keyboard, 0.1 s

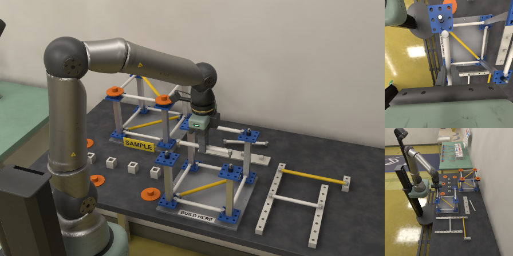R 18 772 1110, 1 100 0, 35 -1 94, 11. Base. Camera 1032, -1 54 84, 100 2 0

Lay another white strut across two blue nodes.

> a4 f11 s1 x11
